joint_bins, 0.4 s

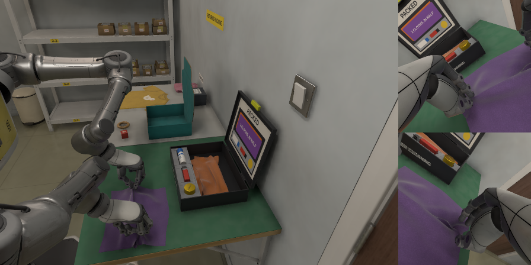R joints 76 70 -95 133 -150 70 -78, 495 -235 45, 8 0 -100, 100 -5 8, 27, tips 15 29 134, 26 73 136, 7 73 135, -11 44 71. L joints 87 25 -90 113 -138 87 -69, 501 -54 62, 8 0 -100, -100 3 -8, 0, tips 16 -37 133, 26 -49 134, 8 -49 134, -11 -47 60. Torso joints 696. Base. Camera 563 -743 701, 20 82 -53, 97 -22 2

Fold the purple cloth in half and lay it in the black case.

121 123 127 124 120 128 131 68 128 128 128 128 128 128 128 128 128 128 128 128 128 128 128 128 128 128 128 0 128 128 128 128 128 128 128 128 128 128 128 128 128 128 128 128
